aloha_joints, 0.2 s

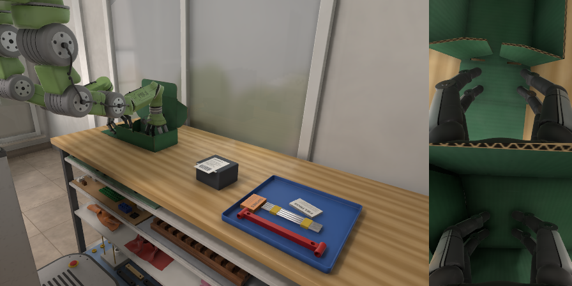R joints -17 13 49 34 40 -118 -39, 572 -47 17, 1 0 -100, -9 100 0, 37, tips 18 -26 146, 18 28 146, -18 28 146, -18 -30 146. L joints 15 3 47 52 74 -131 45, 544 210 31, 5 -44 -90, -99 -11 -1, 67, tips 18 42 146, 18 -41 147, -18 -40 147, -18 40 147. Torso joints 714. Base. Camera -263 -1056 508, 74 57 -36, 62 -78 3
[0.261, 0.049, 0.817, 0.912, 1.300, -2.290, 0.790, 0.53, 0.018, 0.042, 0.146, 0.018, -0.041, 0.147, -0.018, -0.040, 0.147, -0.018, 0.040, 0.147, -0.291, 0.226, 0.860, 0.600, 0.700, -2.064, -0.677, 0.30, 0.018, -0.026, 0.146, 0.018, 0.028, 0.146, -0.018, 0.028, 0.146, -0.018, -0.030, 0.146, 0.714, 0.000, 0.000, 0.000]

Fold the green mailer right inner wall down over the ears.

[0.257, 0.054, 0.815, 0.908, 1.299, -2.292, 0.788, 0.63, 0.018, 0.048, 0.146, 0.018, -0.048, 0.147, -0.018, -0.048, 0.146, -0.018, 0.048, 0.146, -0.281, 0.224, 0.846, 0.603, 0.702, -2.048, -0.702, 0.35, 0.018, -0.034, 0.147, 0.018, 0.028, 0.147, -0.018, 0.029, 0.146, -0.018, -0.029, 0.147, 0.713, 0.000, 0.000, 0.000]
